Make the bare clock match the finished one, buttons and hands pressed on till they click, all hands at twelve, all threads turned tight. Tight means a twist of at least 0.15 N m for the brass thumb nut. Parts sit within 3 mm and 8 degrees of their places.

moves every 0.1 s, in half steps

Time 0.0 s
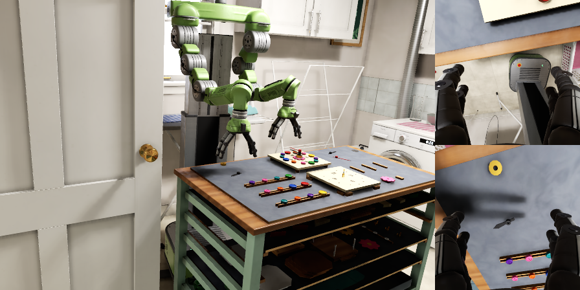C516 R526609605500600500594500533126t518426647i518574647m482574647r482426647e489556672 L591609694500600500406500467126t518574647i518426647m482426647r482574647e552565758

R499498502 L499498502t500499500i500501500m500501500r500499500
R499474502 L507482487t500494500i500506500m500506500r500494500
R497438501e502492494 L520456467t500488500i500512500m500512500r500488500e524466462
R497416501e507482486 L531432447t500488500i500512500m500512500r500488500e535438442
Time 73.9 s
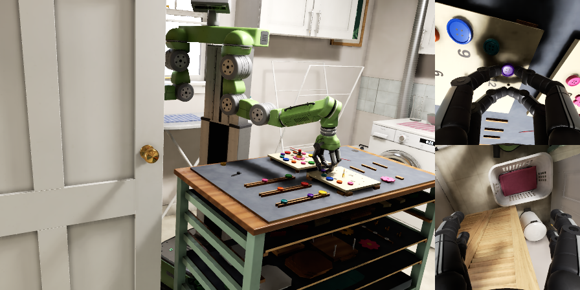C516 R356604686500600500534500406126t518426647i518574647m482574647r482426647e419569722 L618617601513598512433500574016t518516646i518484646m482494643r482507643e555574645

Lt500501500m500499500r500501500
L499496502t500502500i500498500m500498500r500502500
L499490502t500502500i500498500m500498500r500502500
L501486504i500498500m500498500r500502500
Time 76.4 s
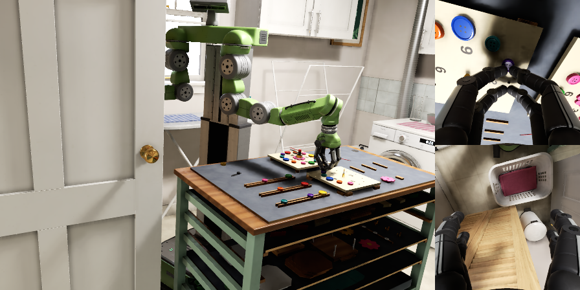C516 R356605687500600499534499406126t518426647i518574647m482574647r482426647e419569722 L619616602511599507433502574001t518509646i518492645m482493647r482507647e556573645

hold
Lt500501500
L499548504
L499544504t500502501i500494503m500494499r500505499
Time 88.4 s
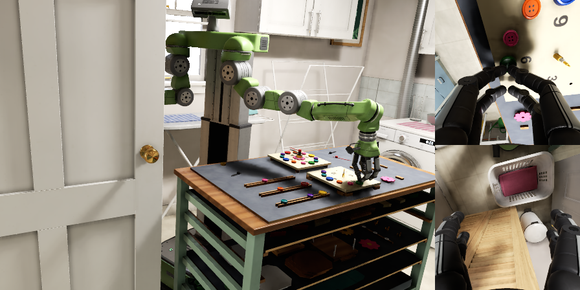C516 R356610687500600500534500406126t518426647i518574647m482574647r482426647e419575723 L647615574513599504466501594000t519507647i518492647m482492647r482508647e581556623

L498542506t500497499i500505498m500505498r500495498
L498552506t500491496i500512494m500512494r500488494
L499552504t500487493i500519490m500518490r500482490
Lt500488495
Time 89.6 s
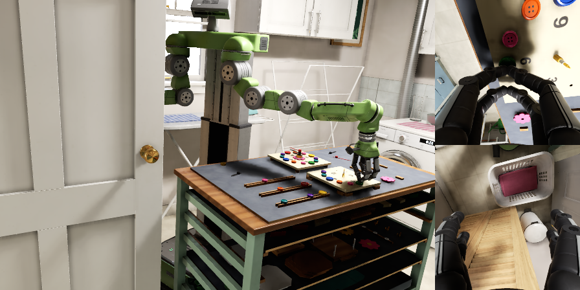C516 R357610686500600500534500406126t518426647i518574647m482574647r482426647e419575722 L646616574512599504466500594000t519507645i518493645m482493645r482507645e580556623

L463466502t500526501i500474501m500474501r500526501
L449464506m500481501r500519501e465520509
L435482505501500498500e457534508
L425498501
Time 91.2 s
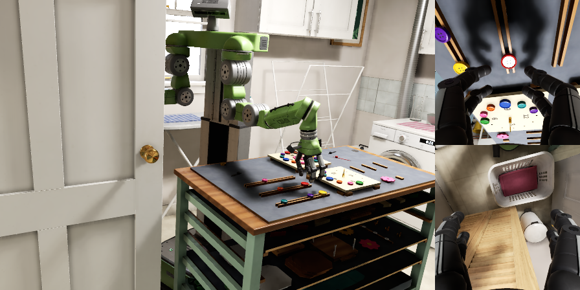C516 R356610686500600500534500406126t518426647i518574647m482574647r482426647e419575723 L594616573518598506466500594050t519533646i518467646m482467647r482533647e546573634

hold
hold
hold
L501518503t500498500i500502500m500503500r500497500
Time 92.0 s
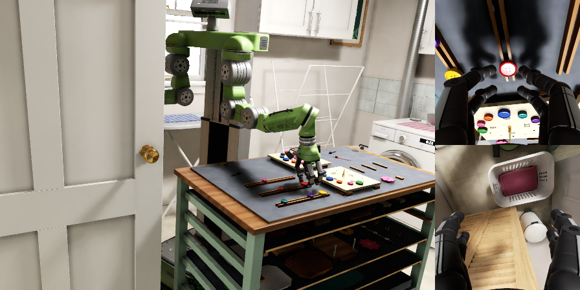C516 R356610686500600500534500406126t518426647i518574647m482574647r482426647e419575723 L594622573518598506466500594029t519522646i518477646m482477647r482523647e546576635

Lt500495499i500507498m500508498r500493498
Lt500491497i500513496m500513496r500487496
Lt500486495i500520493m500520493r500480493
hold
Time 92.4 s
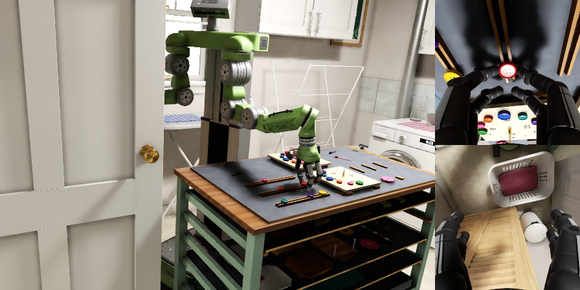C516 R356610686500600500534500406126t518426647i518574647m482574647r482426647e419575723 L594622573518598506466500594023t519519646i518481646m482489643r482511643e545577635

Lt500487495i500518494
Lt500487496r500495499
Lm500505499
hold
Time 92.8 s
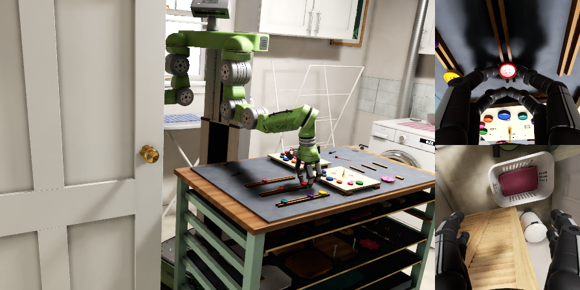C516 R356610686500600500534500406126t518426647i518574647m482574647r482426647e419575723 L594622573518598506466500594022t519519646i518481646m482494642r482506642e545577635

hold
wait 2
L501494503
L501490503
L501484503
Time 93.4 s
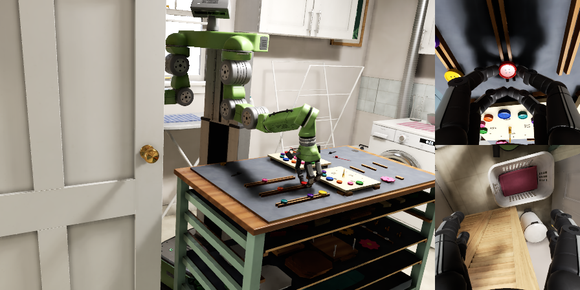C516 R356610686500600500534500406126t518426647i518574647m482574647r482426647e419575723 L594621573518598506466500594022t519519646i518481646m482494643r482506643e546576634

L499480504
L499474502
L502470505
L518470521
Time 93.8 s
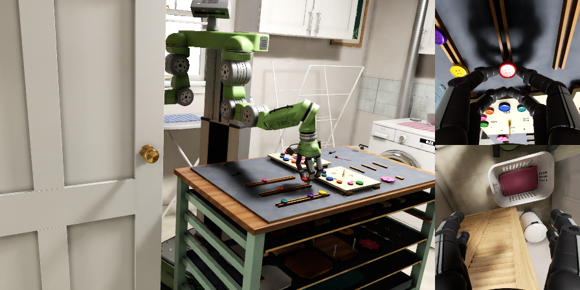C516 R356610686500600500534500406126t518426647i518574647m482574647r482426647e419575723 L594617573518598506466500594022t519519646i518481646m482494643r482506643e546574634

L537474540e511498517
L556484564e518508527
L568490577e522510533
L577492584
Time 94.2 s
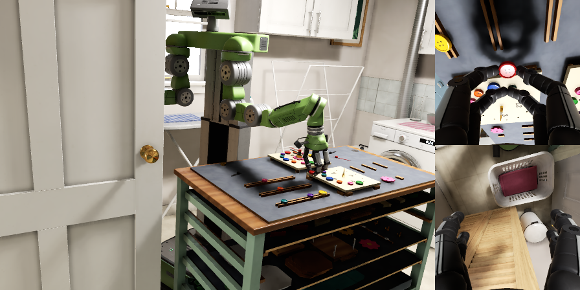C516 R356610686500600500534500406126t518426647i518574647m482574647r482426647e419575723 L604613584518598506466501594022t519519646i518481646m482494643r482506643e549574639

L578494587
L576496586
L572498580503498499500
L558502565
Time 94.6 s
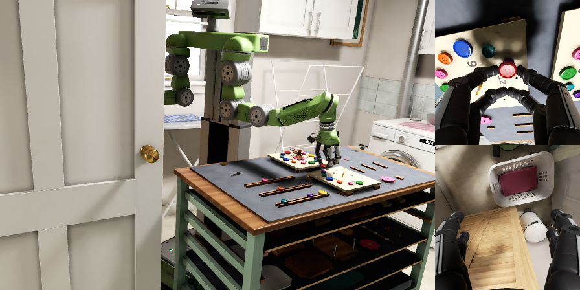C516 R356610687500600500534500406126t518426647i518574647m482574647r482426647e419575722 L620613601517598506466500594022t519519646i518481646m482494643r482506643e555575646

L541508546
L521506524
hold
hold
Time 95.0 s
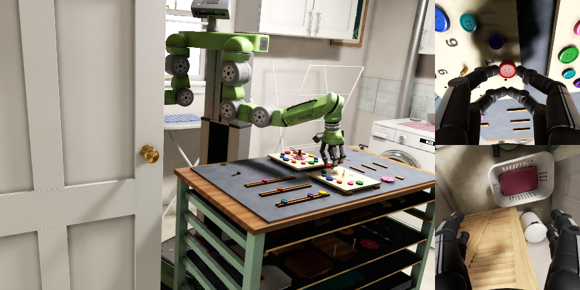C516 R357610687500600500534500406126t518426647i518574647m482574647r482426647e419575722 L626614607518598507465500594022t519519646i518481646m482494643r482506643e557576648

hold
hold
L501504504
L501510504497502501500
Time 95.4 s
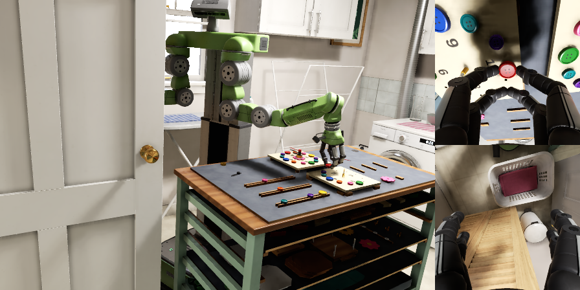C516 R356610686500600500534500406126t518426647i518574647m482574647r482426647e419575722 L626614607518598507465500594022t519519646i518481646m482494643r482506643e557577648

L499510504
L499508502
L499506502
L501504503
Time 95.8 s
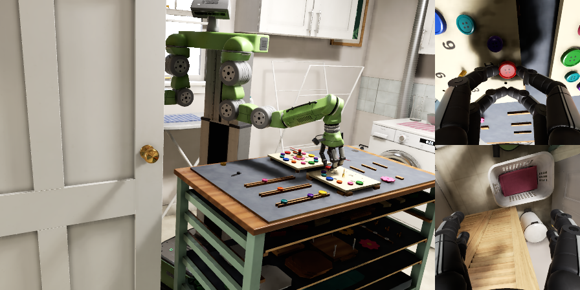C516 R356610687500600500534500406126t518426647i518574647m482574647r482426647e419575722 L626616607517598506466500594022t519519646i518481646m482494643r482506643e557578648

L499504502
L499504502
hold
hold
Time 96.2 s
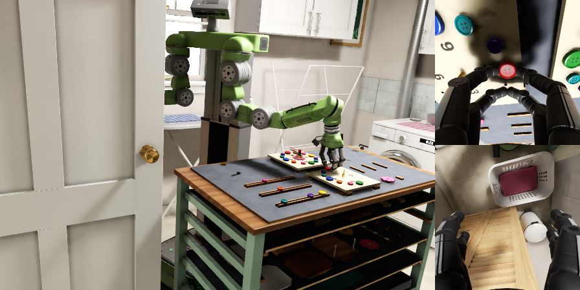C516 R356610686500600500534500406126t518426647i518574647m482574647r482426647e419575722 L626617607517598506466500594022t519519646i518481646m482494643r482506643e557578648

hold
Lt500494498i500509497m500502499r500498499e505506498
L501496504t500500499i500501500m500501500r500499500
Lt500501500i500499500m500499500r500501500
Lt500501500i500498500m500498500r500502500
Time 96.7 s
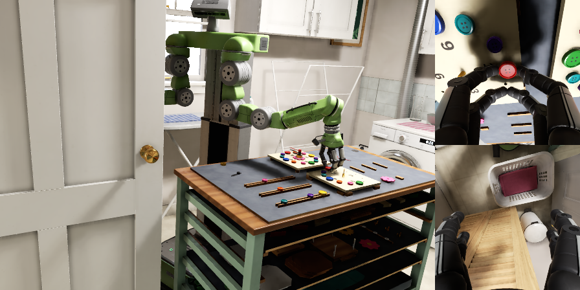C516 R356610686500600500534500406126t518426647i518574647m482574647r482426647e419575722 L626617607517598506466501594025t519520646i518479646m482493643r482507643e557579648

L499494502t500502500i500498500m500497500r500503500
L501488503t500503500i500498500m500497500r500503500
L503482503499500504500t500504500i500496500m500489502r500511502
L507480505497500509500t500502500i500497500m500488503r500512503
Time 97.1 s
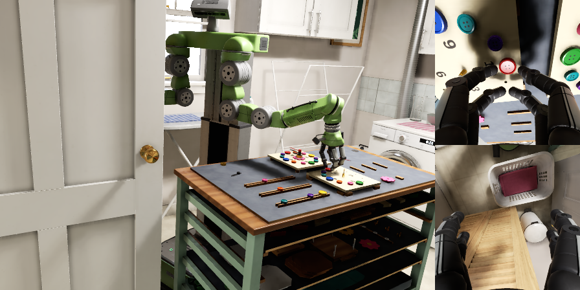C516 R356610686500600500534500406126t518426647i518574647m482574647r482426647e419575722 L626615607517598506466500594031t519523646i518477646m482489643r482511643e557577648

L505486504i500499500m500488503r500511503
L503494503r500507502
Lm500496501r500504501
hold
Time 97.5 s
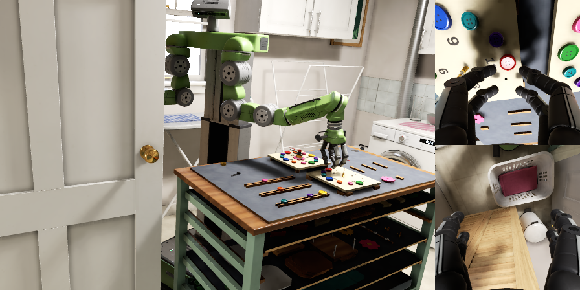C516 R357610687500600500534500406126t518426647i518574647m482574647r482426647e419575722 L627614607513599504466500594033t519524646i518476646m482477646r482522646e559575648

Lt500498500i500502500m500502500r500498500
Lt500495500i500504500m500504500r500496500
L501500503i500504500
Lt500495500i500504500m500504500r500496500
L499500502t500495500i500504500m500504500r500496500
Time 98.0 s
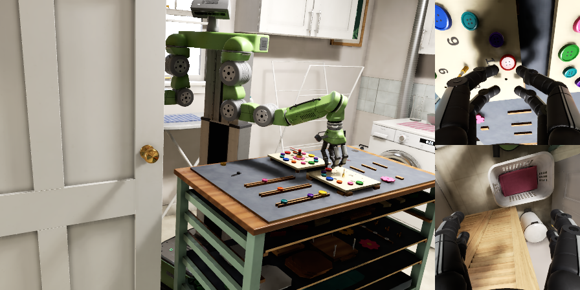C516 R356610687500600500534500406126t518426647i518574647m482574647r482426647e419575722 L627614607513599504466500594024t519519646i518479646m482481646r482519646e559575648

L499502504t500495500i500504500m500504500r500496500
Lt500495500i500504500m500504500r500496500
Lt500495500i500504500m500504500r500496500
L499500502t500495500i500504500m500504500r500496500
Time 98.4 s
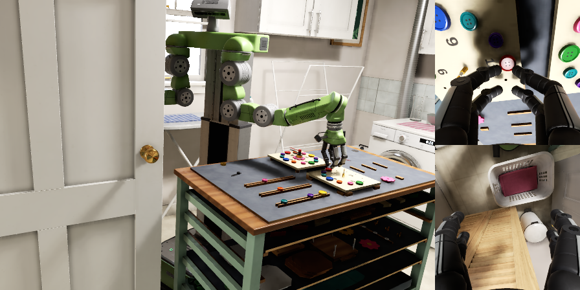C516 R356610686500600500534500406126t518426647i518574647m482574647r482426647e419575722 L627614608513599504466500594013t519513646i518484646m482485646r482515646e559575648

Lt500495500i500504500m500504500r500496500
L501504503t500495500i500504500m500504500r500496500
L501518503t500495500i500504500m500504500r500496500
L499532504t500496500i500504500m500504500r500496500
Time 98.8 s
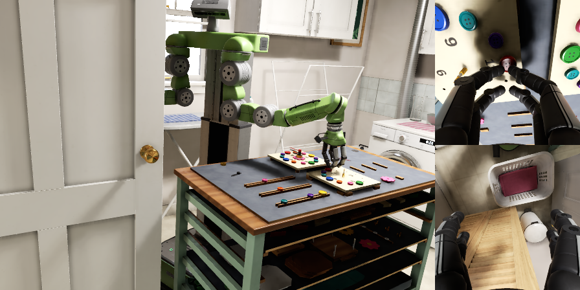C516 R356610687500600500534500406126t518426647i518574647m482574647r482426647e419575722 L627615607514599504466501594002t519507646i518488646m482490646r482510646e559576648

L499540504i500504500m500504500r500495500
L499550504i500503501m500505500r500495500
L499550502
hold
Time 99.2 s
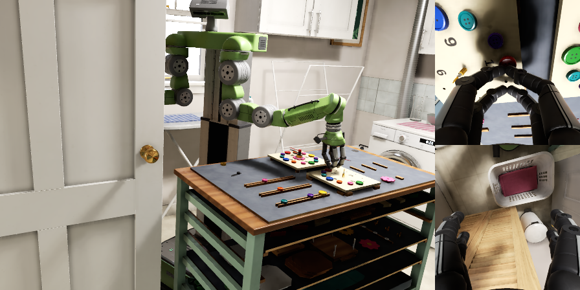C516 R355611687500600499534499406126t518426647i518574647m482574647r482426647e419575722 L627616608514599502466503594000t518503645i518489646m482493647r482507647e559577648

hold
L499520502t500507502i500501501m500497499r500503499e496510501
L497490497t500515502i500494501m500491499r500509499e498496495
L479470476506496500500t500523501i500487501m500486499r500514499
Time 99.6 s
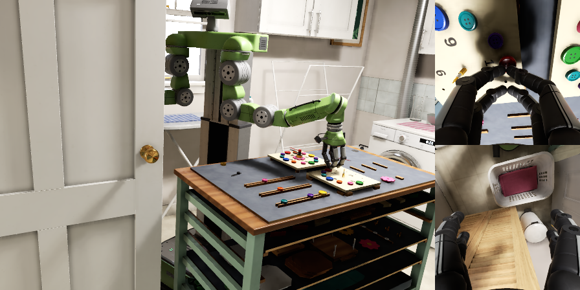C516 R356611687500600500534500406126t518426647i518574647m482574647r482426647e419575722 L627616607512599503466501594003t518508646i518489646m482491646r482509646e560577648

L458458451503494497500t500526499i500481500m500482500r500518500
L434470428501490496500t500515499i500484500m500484500r500516500
L421488411501488498500t500506500i500491500
L418502401501486498500t500499501m500494500r500506500
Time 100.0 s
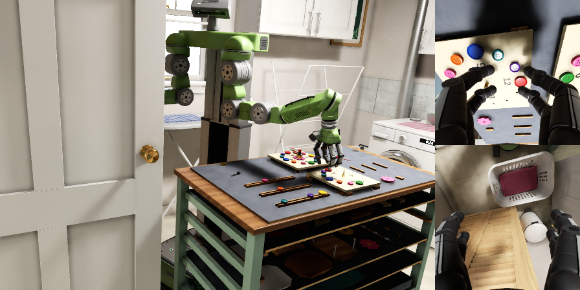C516 R356611687500600500534500406126t518426647i518574647m482574647r482426647e419575723 L615610593514599506460500592044t518531646i518471647m482473646r482527646e555571642

L421506400501484498500
L422506401501482498500e476486447
L422506403498482499500
L419506404498484499500
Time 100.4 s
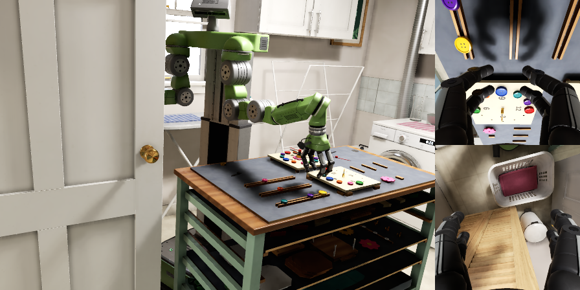C516 R357610686500600500534500406126t518426647i518574647m482574647r482426647e419575723 L598612572514599509449500586043t518530647i518471647m482471646r482529646e550568630

L417502403499484497500
L418502401501484498500
Re500498500 L420504402500484500500e478470423
L421506400498486499500
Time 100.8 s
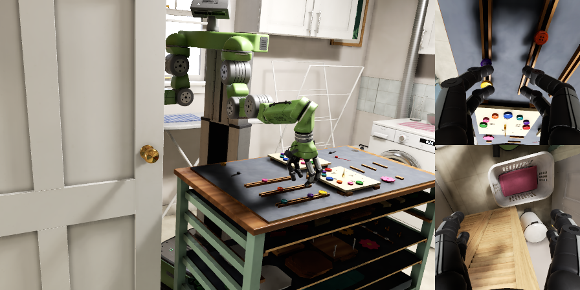C516 R356610687500600500534500406126t518426647i518574647m482574647r482426647e419575723 L581613551514598512439499579043t518530647i518471647m482471646r482529646e545561615

L424506403498488499500
L434506417498490499500
L448510437498494499500
L471508467
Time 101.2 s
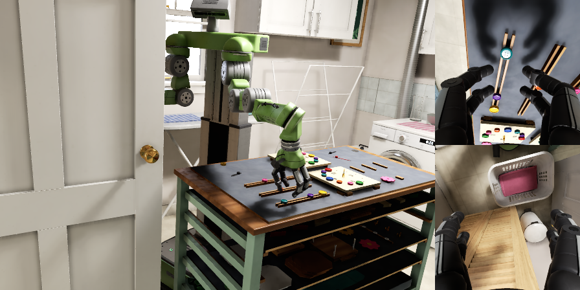C516 R356610686500600500534500406126t518426647i518574647m482574647r482426647e419574723 L567615533514598514433499574043t518530647i518471647m482471646r482529646e540552600

hold
hold
hold
hold
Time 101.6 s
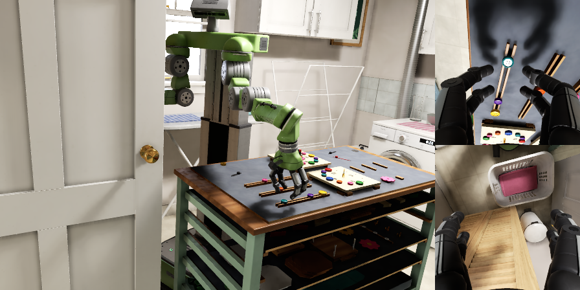C516 R356610687500600500534500406126t518426647i518574647m482574647r482426647e419574723 L566616532514598513433500574043t518530647i518471647m482471646r482529646e540551599

hold
L499516504500498500500t500494500i500506500m500505500r500495500e499518502
L498534506t500488500i500511500m500511500r500489500
L500534506t500488500i500512500m500512500r500488500
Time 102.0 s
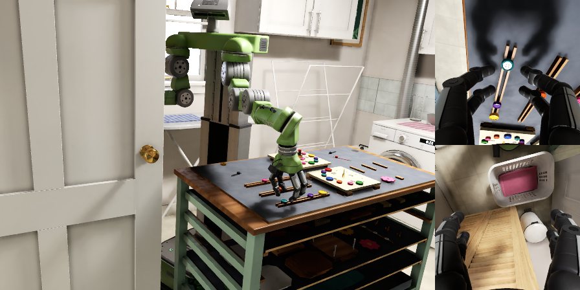C516 R356611687500600500534500406126t518426647i518574647m482574647r482426647e419575723 L566620532514598513433500574034t518525647i518475647m482474646r482526646e540555599

L501516503t500489500i500512500m500512500r500488500
L501508503t500494500i500505500m500505500r500495500
Lt500499500i500502500m500505500r500495500
Lt500496498i500506497m500503498r500497498
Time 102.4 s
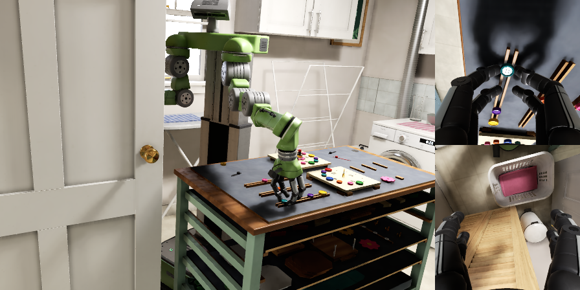C516 R356610687500600500534500406126t518426647i518574647m482574647r482426647e419575723 L566622532514598513433500574018t518516647i518482647m482484646r482516647e540556599

L499498504t500492496i500514495m500510496r500490496
Lt500487494i500519492m500515493r500485493
Lt500487494i500519492
Lt500487495i500519492m500509496r500491496
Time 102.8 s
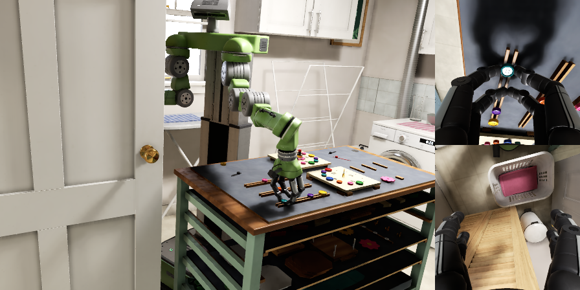C516 R356610686500600500534500406126t518426647i518574647m482574647r482426647e419575723 L566622532514598513433500574015t518515646i518484646m482494642r482506642e540556599

Lm500507497
Lr500493497
hold
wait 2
L501494504
